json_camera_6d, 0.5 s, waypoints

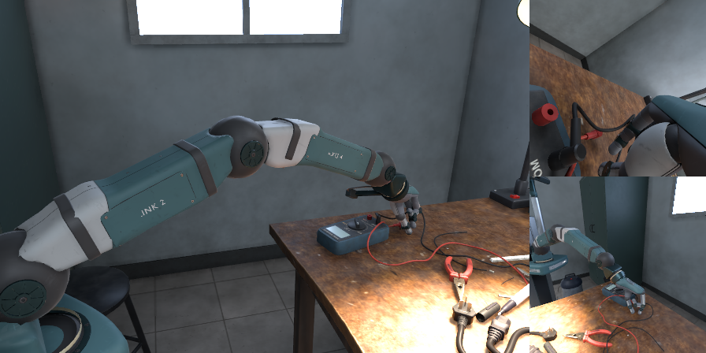R 361 123 998, 32 90 28, 61 -42 66, 4, tips 15 33 124, 16 61 126, 6 43 74. Camera 485, 0 -94 -35
{"arm": {"position": [0.361, 0.123, 0.998], "rotation": [-0.722, 0.035, 0.691, 0.615, -0.425, 0.665], "gripper": 0.004, "thumb": [0.015, 0.033, 0.124], "index": [0.016, 0.061, 0.126], "middle": [0.006, 0.043, 0.074]}}

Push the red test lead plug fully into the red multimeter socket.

{"arm": {"position": [0.366, 0.116, 1.017], "rotation": [-0.786, 0.330, 0.523, 0.390, -0.391, 0.834], "gripper": 0.016, "thumb": [0.015, 0.025, 0.124], "index": [0.016, 0.069, 0.125], "middle": [0.006, 0.043, 0.074]}}
